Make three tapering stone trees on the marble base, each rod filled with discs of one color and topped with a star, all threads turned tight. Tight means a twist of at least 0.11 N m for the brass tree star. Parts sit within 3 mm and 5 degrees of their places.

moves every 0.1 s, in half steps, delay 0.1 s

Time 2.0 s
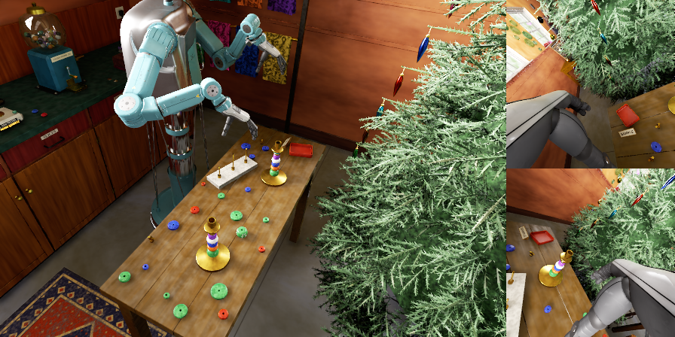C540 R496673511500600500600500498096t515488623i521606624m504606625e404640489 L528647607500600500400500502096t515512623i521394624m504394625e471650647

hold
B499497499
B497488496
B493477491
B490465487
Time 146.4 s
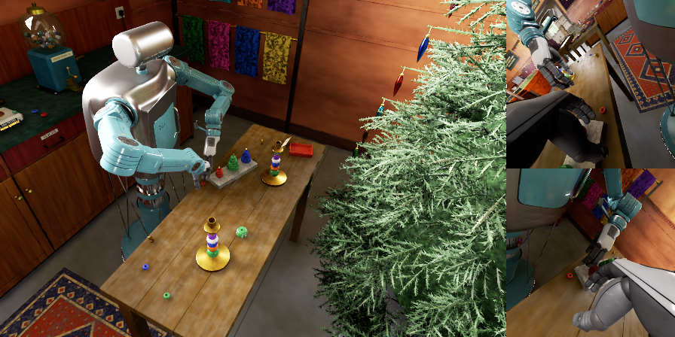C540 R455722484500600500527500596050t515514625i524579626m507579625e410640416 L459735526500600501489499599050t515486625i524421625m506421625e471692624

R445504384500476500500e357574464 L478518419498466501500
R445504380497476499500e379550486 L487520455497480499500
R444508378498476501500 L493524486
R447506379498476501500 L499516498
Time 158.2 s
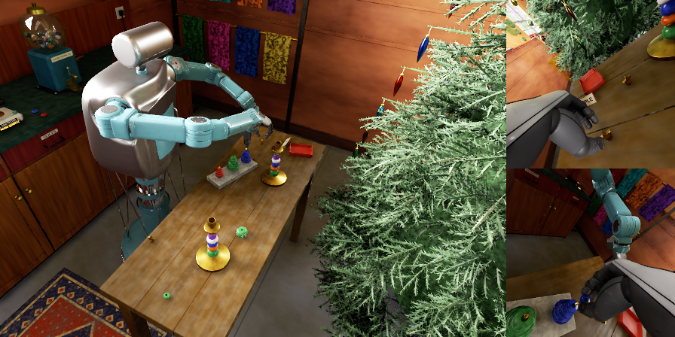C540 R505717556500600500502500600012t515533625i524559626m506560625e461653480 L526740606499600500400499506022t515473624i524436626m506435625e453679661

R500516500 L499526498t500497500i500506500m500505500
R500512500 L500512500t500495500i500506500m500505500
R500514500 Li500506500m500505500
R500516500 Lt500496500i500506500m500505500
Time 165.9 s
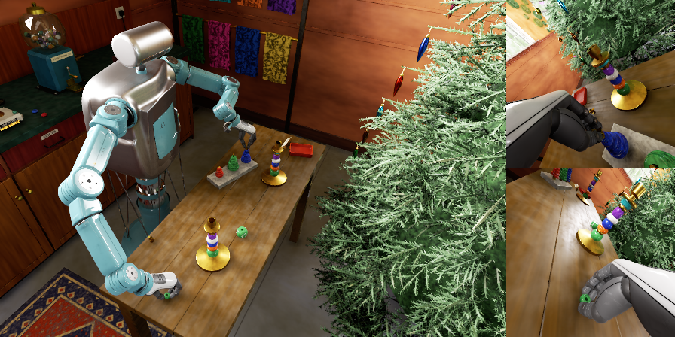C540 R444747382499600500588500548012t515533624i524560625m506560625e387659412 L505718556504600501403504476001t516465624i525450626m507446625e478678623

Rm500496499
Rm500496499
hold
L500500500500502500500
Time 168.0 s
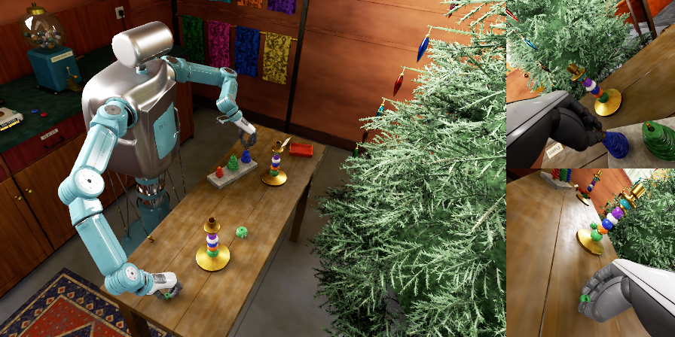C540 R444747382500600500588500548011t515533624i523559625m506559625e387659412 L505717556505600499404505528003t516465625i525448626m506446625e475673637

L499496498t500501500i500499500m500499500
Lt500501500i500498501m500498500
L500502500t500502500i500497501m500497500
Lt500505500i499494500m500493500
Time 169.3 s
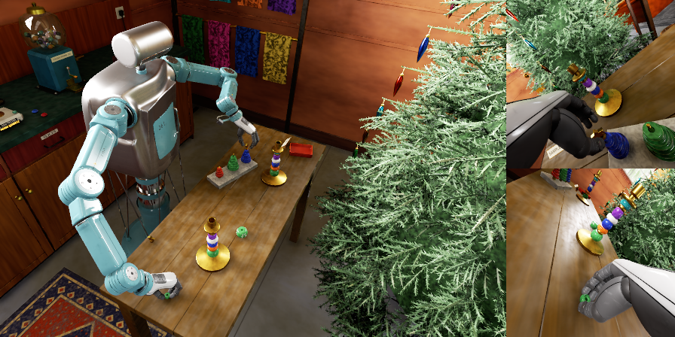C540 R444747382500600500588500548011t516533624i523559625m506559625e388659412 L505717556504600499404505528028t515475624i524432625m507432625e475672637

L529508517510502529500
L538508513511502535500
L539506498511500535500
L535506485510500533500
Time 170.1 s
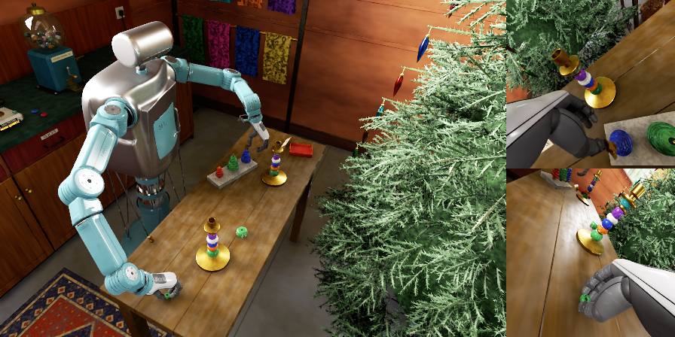C540 R444747382500600500588500548011t516533624i523559625m506559625e387659412 L513719553467594510410466528027t513475624i524432625m507432625e481669624

L471502483t503499500
L467502496
L470502511500502500500t503502501e496496520
L478502524t502504501
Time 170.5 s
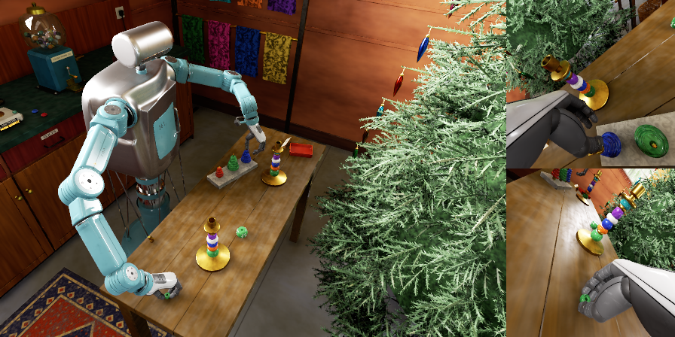C540 R444747382500600500588500548011t516533624i523559625m506559625e387659412 L508720552468594510410466529024t516471623i524432625m507432625e481669625

L491500531t500505501
L506500530
L520500526t497504501
L529500517
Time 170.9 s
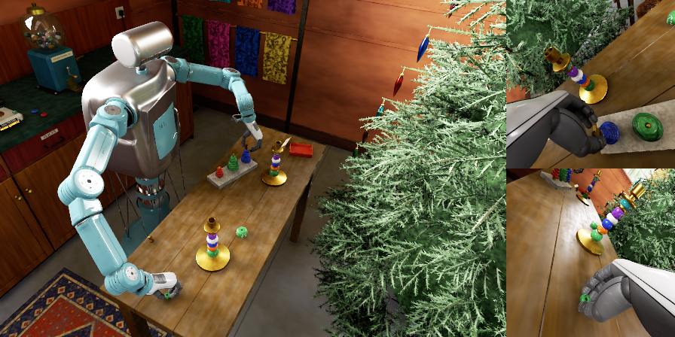C540 R444747382500600500588500548011t516533624i523559625m506559625e387659412 L507720557468594510411466529029t518476625i524432625m507432625e479669630

L532500502500502500500t496500500
L530500485
L522500473t498497499
L509500469502502499500t499496499
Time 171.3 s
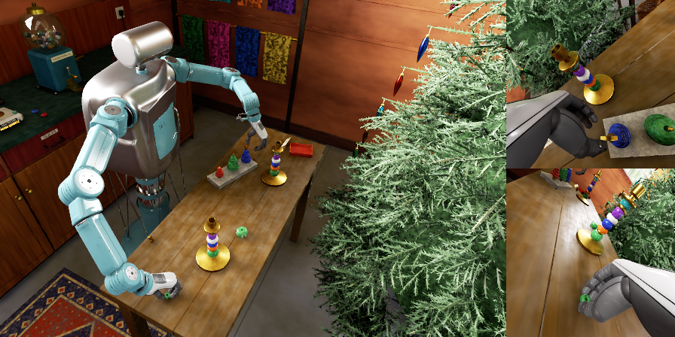C540 R444747382500600500588500548011t516533624i523559625m506559625e387659412 L514720556467594511411466530031t513478625i524432625m507432625e480668627

L495500467t501496499
L480500474t502496499
L471500483t504497500
L465502497
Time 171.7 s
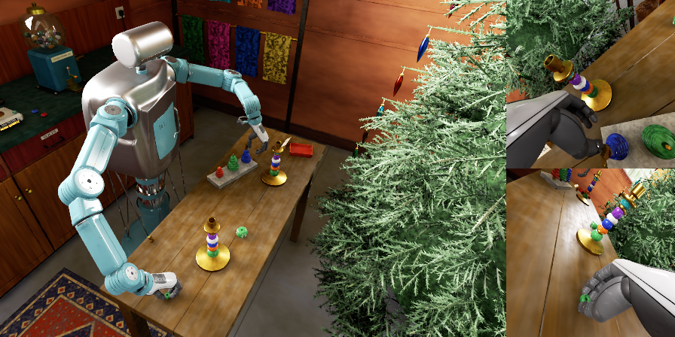C540 R444747382500600500588500548011t516533624i523559625m506559625e387659412 L512720551468594512411466530026t512473623i524432625m507432625e481669623

L468502511t504501501
L478502524500502500500t502504501
L491500531t501505501
L507500532t499505501
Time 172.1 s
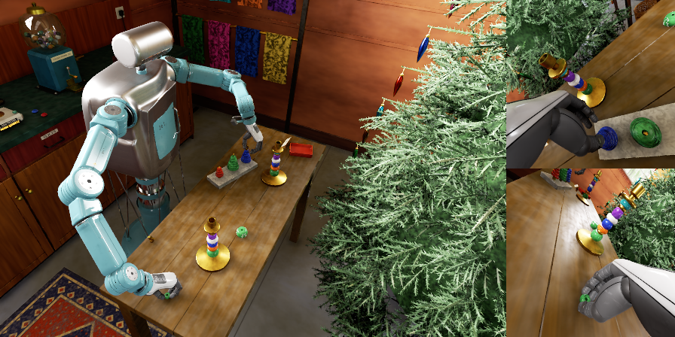C540 R444747382500600500588500548011t516533624i523559625m506559625e387659412 L506720555468594512411466531025t518472624i524432625m507432625e480670628

L520500526t498505501
L529500514t497503500
L532500502501502502500t496501500
L529500486
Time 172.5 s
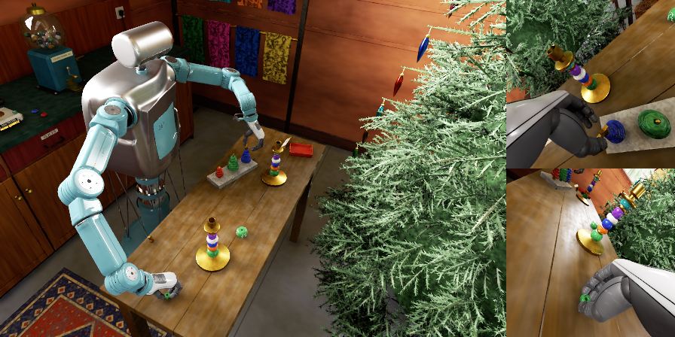C540 R444747382500600500588500548011t516533624i523559625m506559625e387659412 L511720558468594512412466532032t516479625i524432625m507432625e479669629

L522500473500502500500t498497499e511492472
L508500467t499496499
L495500467t501495499
L480500474t502495499
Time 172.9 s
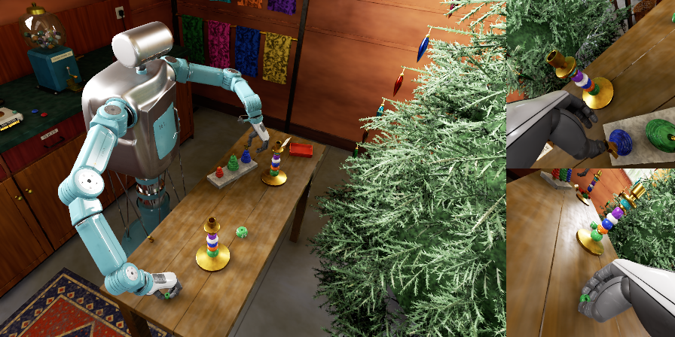C540 R444747382500600500588500548011t516533624i523559625m506559625e387659412 L514720553468594513412465532030t512477624i524432625m507432625e481668623

Rt500508497m500496498 L471500483t504497500
L465502497500502500500
L469502513t504501501
L479502526t503504501
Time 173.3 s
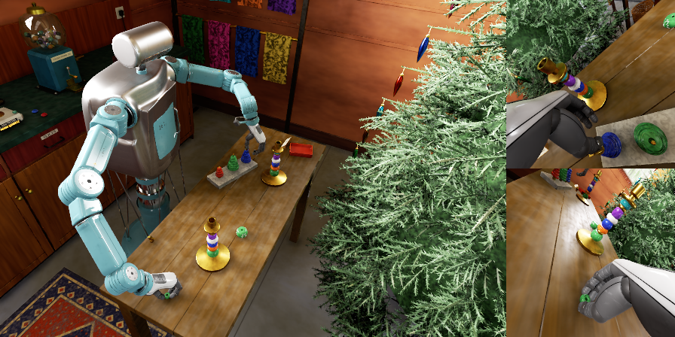C540 R444747382500600500588500548011t515533624i523559625m506559625e387659412 L508720551468594513412466533023t515470623i524432625m507432625e481669624

L491502531500500500500t501505501
L506500530
L515500526499502498500t497504501
L503496514495502489500t496503501
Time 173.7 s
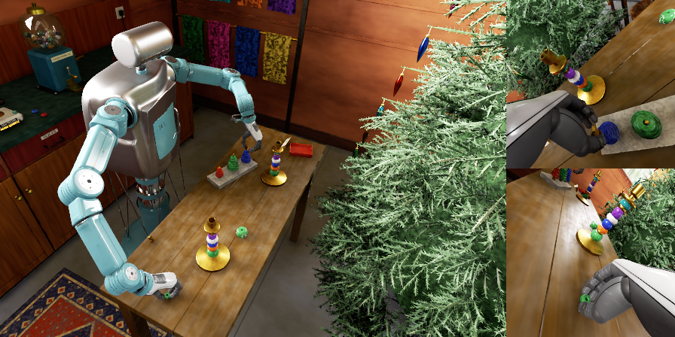C540 R444747382500600500588500548011t515533624i523559625m506559625e387659412 L507720557469594512412466534029t519476625i524432625m507432625e479669630

L485494501491500478500t495501500
L480492496489500470500t496499500
L487492497489500468500t499498499
L496492500488500470500
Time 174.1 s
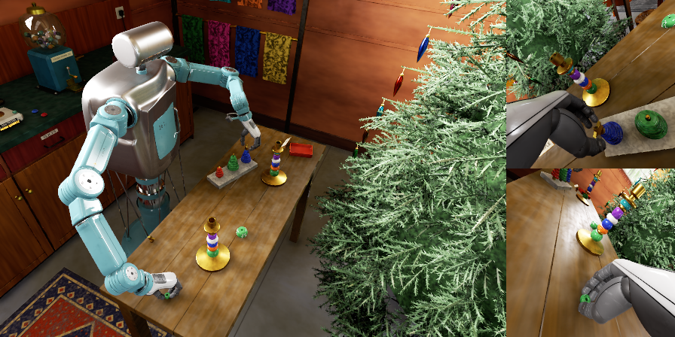C540 R444747382500600500588500548011t515532624i523559625m506559625e387659412 L505719557485599507408483536029t514476625i524432625m507432625e476671636

L496496502489500474500e486504527
L496498502492500484500t501500500
hold
L500500500500500500500
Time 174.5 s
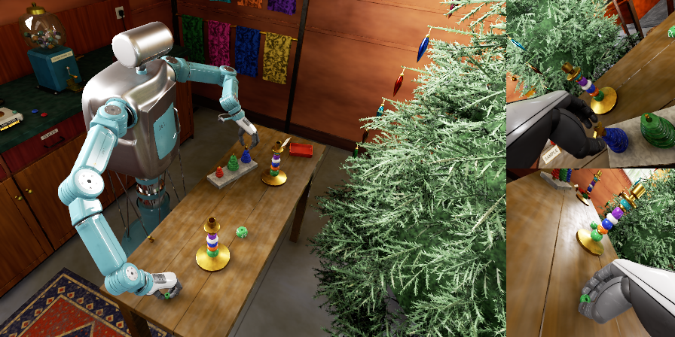C540 R444747382500600500588500548011t515532624i523559625m506559625e387659412 L505718557500600500407500536028t515475624i524432625m507432625e474671640

L502500499
Lt500497500i500502500m500503500
L501500497500504500500t500492500i500507500m500508500
L501502497500508500500t500489500i500511500m500511500
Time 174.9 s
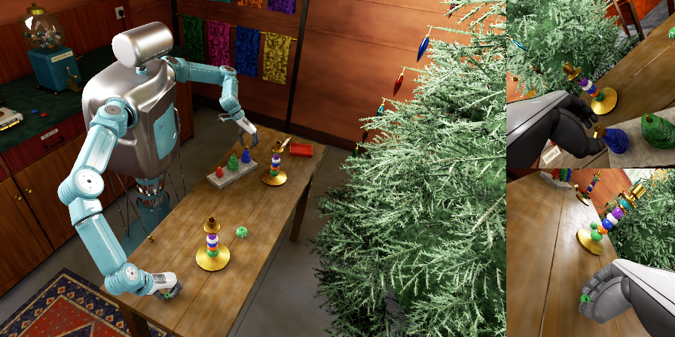C540 R444747382500600500588500548011t515532624i523559625m506559625e387659412 L505718557500600500407500537023t515472624i524434625m507435625e474671640

L500502500500514500500t500497499i499501500m500501499
L500500500500520500500t501489497i499503499m500504498
L502500499500534500500t502480492i498506497m499506496
L504500498500548500500t501481493
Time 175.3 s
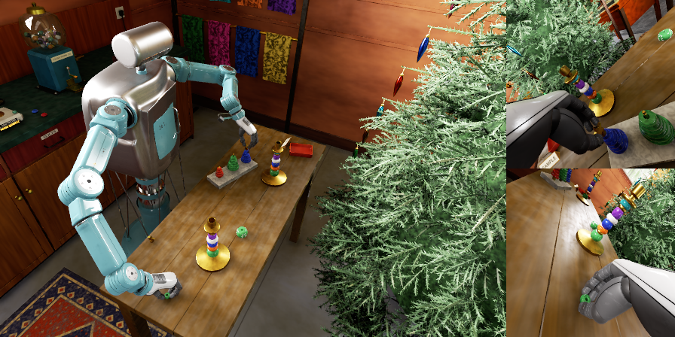C540 R444747382500600500588500548011t515532624i523559625m506559625e387659412 L505718557500600500414500551009t516465623i523439624m506442623e473670642

L505500497500564500500t501483493i499507497m499506497
L506498495500578500500t501484494i499506498
Rt502508498i500495498 L506498495500584500500t502482492i499507497m500503498
L505496493498584501500m500503499
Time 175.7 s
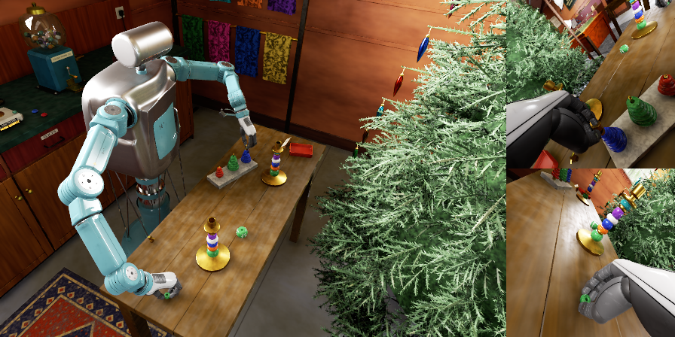C540 R444747382500600500588500548011t515532624i523559625m506559625e387659412 L505719557500600501445499583002t516461622i523442623m505446621e472666646

L505496491498574501500t502480492i499510497m500505499
L503496492497560499500t501481492
L501498493497544499500t501480492i499511497m500505498
L501498493498530501500t501478491i498512496m500506498
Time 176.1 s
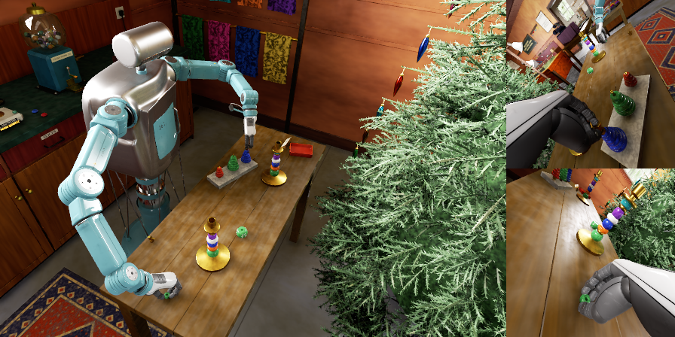C540 R444747382500600500588500548011t515532624i524558625m506559624e387659412 L506718557500600500493500600001t517461622i523442624m506448621e473666644

L501498493500518500500t500479491i498511496m500505498e509494487
Lt500480492i498510497
Lt499482493i499509497m500503499
Lt499483493i499508497m500502499
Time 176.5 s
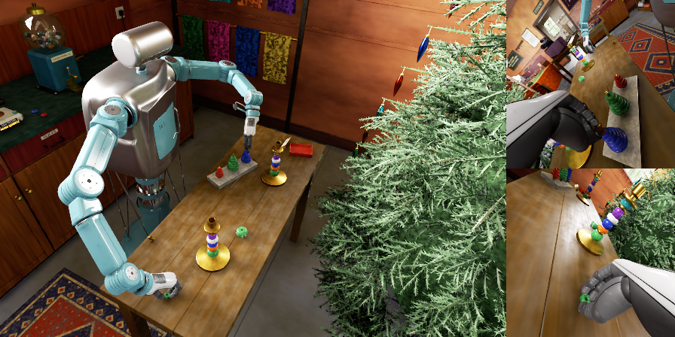C540 R444747382500600500588500548011t515532624i524558625m506558624e387659412 L506718556501600500501500600001t517462623i523443625m506449622e474665642

L500498496500498500500t499488496i500505498m500501500
L500500496500486500500t500496499i500502500
L501500497500474500500t500500499i500499500m500499500
L501500497500462500500t500501500
